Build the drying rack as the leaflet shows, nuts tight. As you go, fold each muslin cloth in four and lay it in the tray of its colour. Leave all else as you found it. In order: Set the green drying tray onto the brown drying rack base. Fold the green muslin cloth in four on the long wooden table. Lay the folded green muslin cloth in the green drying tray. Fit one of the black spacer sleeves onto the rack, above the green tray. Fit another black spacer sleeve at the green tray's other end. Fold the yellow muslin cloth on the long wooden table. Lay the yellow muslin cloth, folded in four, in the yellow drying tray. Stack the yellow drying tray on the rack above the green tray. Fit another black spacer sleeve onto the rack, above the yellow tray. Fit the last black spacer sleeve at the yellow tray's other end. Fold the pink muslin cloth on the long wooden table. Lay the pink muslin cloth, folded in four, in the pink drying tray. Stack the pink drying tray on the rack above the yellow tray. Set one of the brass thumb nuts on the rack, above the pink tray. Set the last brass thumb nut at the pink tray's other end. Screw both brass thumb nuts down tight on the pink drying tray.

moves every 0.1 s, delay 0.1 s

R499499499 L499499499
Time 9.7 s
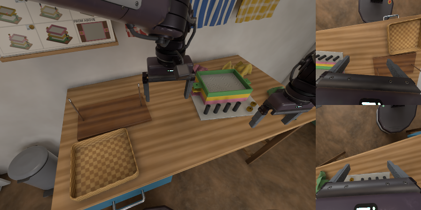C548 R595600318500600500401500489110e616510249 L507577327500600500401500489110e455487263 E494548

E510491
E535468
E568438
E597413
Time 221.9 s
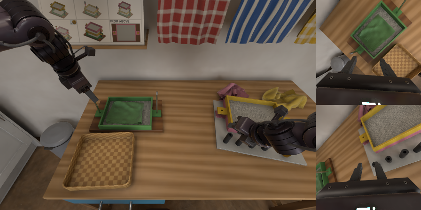C547 R577618327500578563584535458036e632553231 L432594351510597523567511426069e387525274 E500547

R501507499501494490500 L476494484503485493500
R501507498502495490500 L476493483503485493500
R501507497502495490500 L476493483502485493500
R501507497502495490500 L476494484503485493500
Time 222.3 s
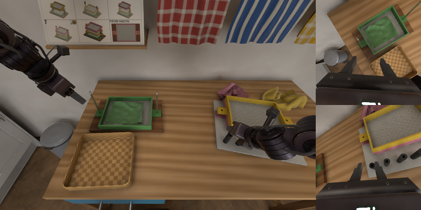C547 R578622327506576565591522466036e632553234 L422592344514595529583505444069e377532261 E500547

R501507498502495490500 L476494484503485493500
R501507498501495491500 L476493484502485493500
R501505499501495491500 L477494485502486494500
R501505499502495492500 L480495486502487494500
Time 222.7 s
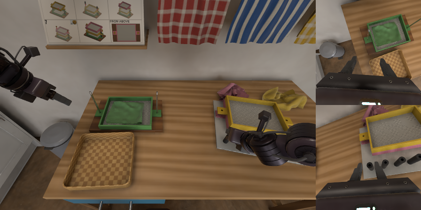C547 R578625326512573567596508474036e632553236 L411589337517591537593497464069e371541248 E500547

R501505499502496494500 L484495489502490495500
R501503498501498495500 L489496492502493497500
L495498496501496499500
hold
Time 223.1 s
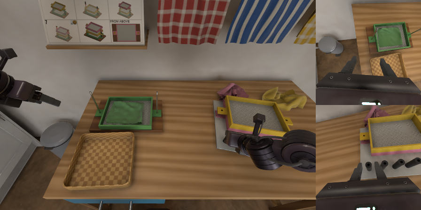C547 R578627326515571569598500478036e632554237 L405587334517589542597492477069e369548240 E500547

hold
R501500499
L500499498
hold
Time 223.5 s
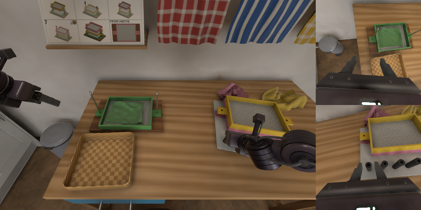C547 R578627326515571569598500478036e632554237 L405588334517589542597492478069e369548239 E500547

hold
hold
hold
R501500500 L501499499
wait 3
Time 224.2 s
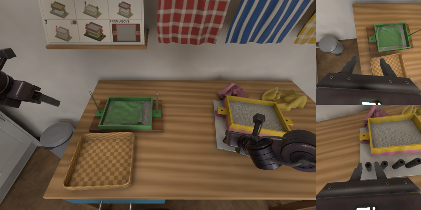C547 R578627327515571569598500478036e632554237 L405587333517589542597492478069e369548240 E500547

R501502499500500500497
R501505500500499500497
R501509502
R501511503
R501512504
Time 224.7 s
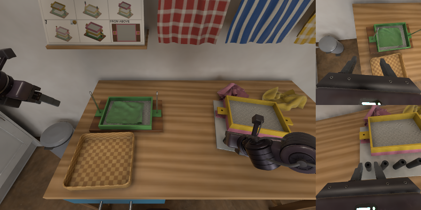C547 R579629327515571569598500479033e632554237 L405587334517589542597492478069e369548240 E500547

R502513503
R501513503
R501512503
R501509502
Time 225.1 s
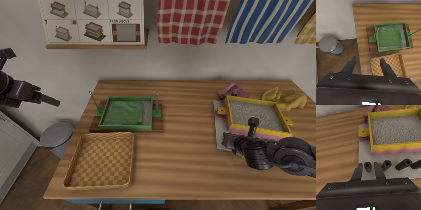C547 R579635329515571569598500479033e632555240 L405587333517589542597492478069e369548240 E500547

R501506501
R500503500
hold
hold
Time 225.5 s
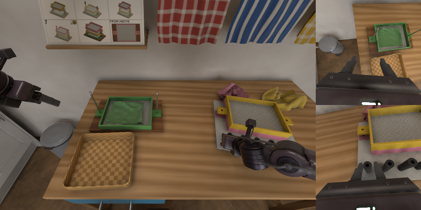C547 R579638330515571569598500479033e631556241 L405587333517589542597492478069e369548239 E500547

R500499499500500500467
hold
hold
hold
hold
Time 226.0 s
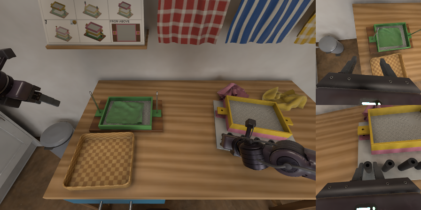C547 R579638330515571569598500479028e631556241 L405587333517589542597492478069e369548239 E500547

hold
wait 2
R501495499
R501489499
R500483498
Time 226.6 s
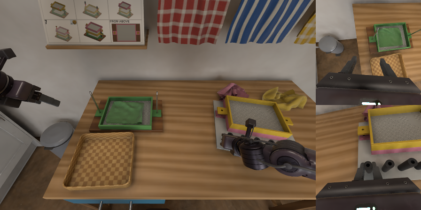C547 R579638330515571569598500479021e631556241 L405587333517589542597492478069e369548239 E500547

R500479497
R500476498
R500474498
R496473499500498500500
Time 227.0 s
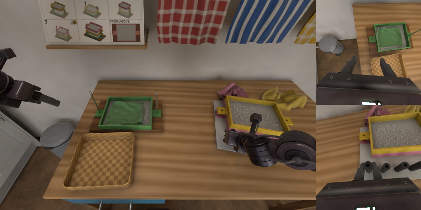C547 R579629330515571569598500479021e632554239 L405587333517589542597492478069e369548240 E500547

R489473501500496500500
R477474504500492500500
R468475507500488499500
R464476508500486500500
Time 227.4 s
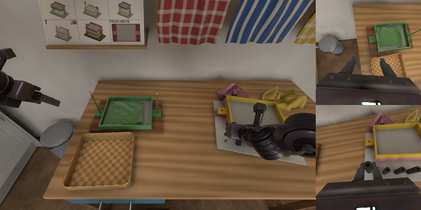C547 R575618330511571570599500484021e631553242 L405587334517589542597492478069e369548240 E500547

R463476508500485500500
R463475508500485500500e494491528
R463476508500486500500
R464480510500487500500
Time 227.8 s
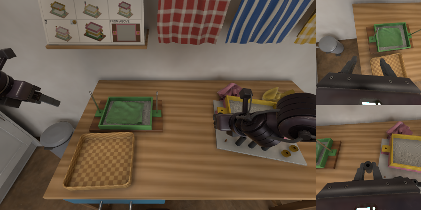C547 R557606334495571570600500508021e629551254 L405587333517589542597492478069e369548239 E500547

R465485513500487501500
R465489516500488501500
R466491516500488500500
R466492517501488500500
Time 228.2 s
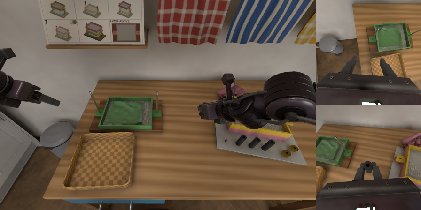C547 R542600340481571568596500527021e624548266 L405587333517589542597492478069e369548239 E500547

R466492517501489501500
R467493516500489501500
R467492516500489500500
R467492516500488500500e482495522
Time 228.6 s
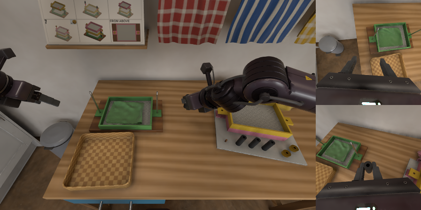C547 R526597348469571563590500543021e618547277 L405587333517589542597492478069e370548239 E500547

R468492516501488500500e481494521
R470492515501490500500
R473494513500491501500
R479495510500493501500
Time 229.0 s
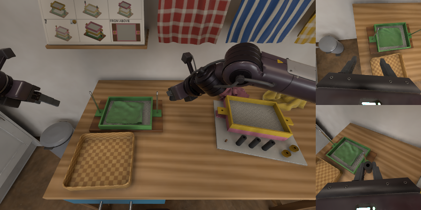C547 R512593355459571557581499558021e609545287 L405587333517589542597492478069e370548239 E500547

R486496507500495500500
R493497503500497500500
hold
hold
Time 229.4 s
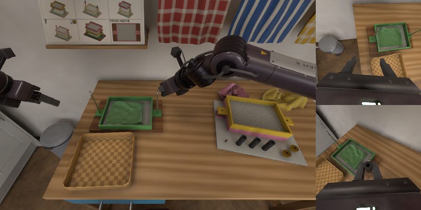C547 R505592359455571554576500565021e605545291 L405587333517589542597492478069e370548239 E500547

hold
hold
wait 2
R502499498
hold
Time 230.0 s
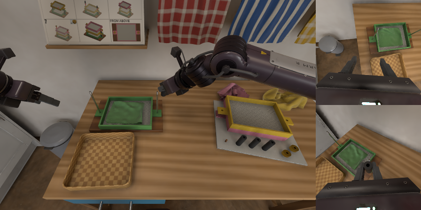C547 R505592359454571554576500565021e605545291 L405587333517589542597492478069e370548239 E500547

hold
hold
R500500501
R498500503
R496500506
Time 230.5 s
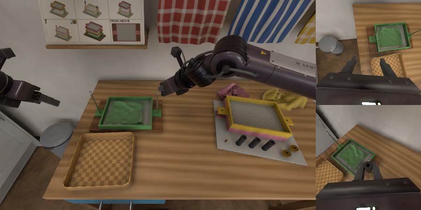C547 R505592360454571554576500565021e605545291 L405587333517589542597492478069e370548239 E500547

R494500507
R494501509
R493501509
R493500510
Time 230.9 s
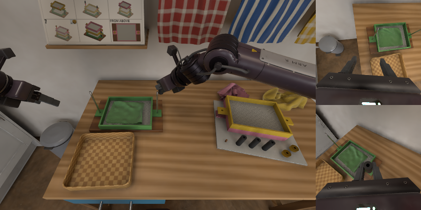C547 R502593363454571554576500565021e601545294 L405587333517589542597492478069e370548239 E500547

R493500509
R495502507
R497503505
R499503503
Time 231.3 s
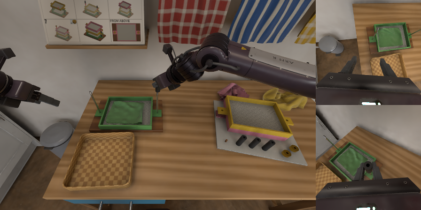C547 R499593367454571553576500565021e597545296 L405587333517589542597492478069e370548239 E500547

R500504500
hold
R501500499
hold
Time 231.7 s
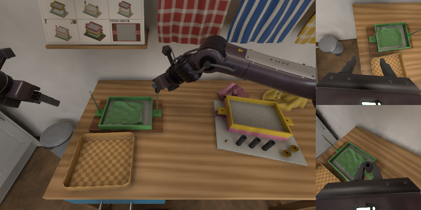C547 R498595368454571554576500565021e597546297 L405587333517589542597492478069e370548239 E500547

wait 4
R501500499
R501501499
R501502498
R501502498
R501502499
